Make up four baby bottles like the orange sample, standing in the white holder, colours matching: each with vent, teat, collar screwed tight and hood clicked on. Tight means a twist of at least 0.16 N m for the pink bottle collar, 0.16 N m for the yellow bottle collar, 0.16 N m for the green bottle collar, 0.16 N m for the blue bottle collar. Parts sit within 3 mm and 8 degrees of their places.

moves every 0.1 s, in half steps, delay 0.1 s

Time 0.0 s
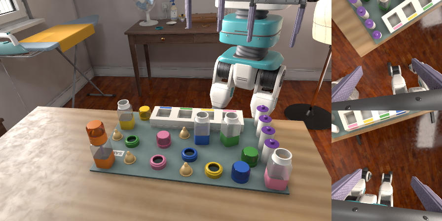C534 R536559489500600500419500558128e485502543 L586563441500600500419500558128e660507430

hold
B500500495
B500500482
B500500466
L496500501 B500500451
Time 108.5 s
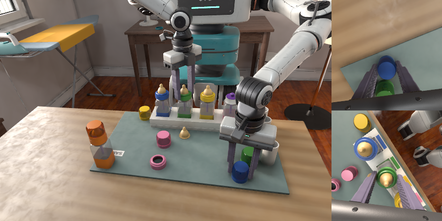C534 R511602428500600500586500550052e450494446 L546629358500600500410500543046e600537404

R499502498500602500500e524474505
R500502500500602500500
R500502500500604500500
R500502500500604500500
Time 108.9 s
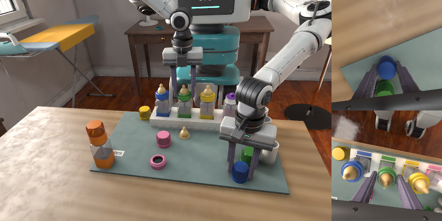C534 R511602428501600500597499475052e454489447 L546629358500600500410500543046e600537404

R500502500501604502500
R500502500500604500500
R500502500500604500500e541470511
R500502500500602500500
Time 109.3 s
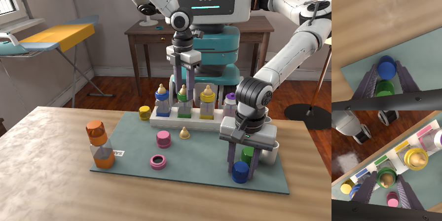C534 R511602428500600500551499414052e460483449 L546629358500600500410500543046e600537404

R500502500500594500500
R500502500502582499500
R500502500502566499500
R500502500500548500500e539482512
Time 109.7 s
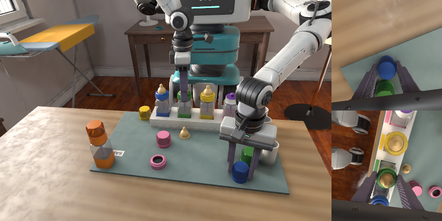C534 R511602428500600500483500401052e469477452 L546629358500600500410500543046e600537404

R500502500500528500500e539482512
R500502500500512500500
hold
hold
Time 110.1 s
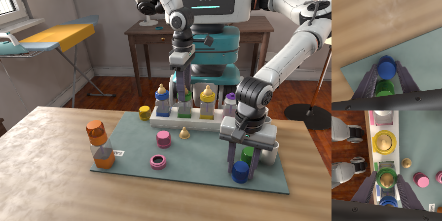C534 R511602428500600500461500408051e475474454 L546629358500600500410500543046e600537404

R500502500500502500513
hold
hold
hold
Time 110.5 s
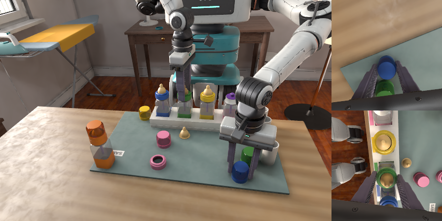C534 R511602428500600500460500408051e475474454 L546629358500600500410500543046e600537404

hold
R500500500
hold
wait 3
R500486500
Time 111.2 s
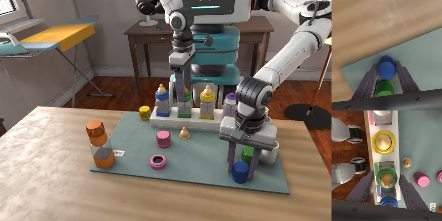C534 R511603428500600500460500409064e475474454 L546629358500600500410500543046e600537404

R500462500
R489442497500484500500 L496490507
R471432494501454502500 L485472521
R451442489501426502500 L471456537
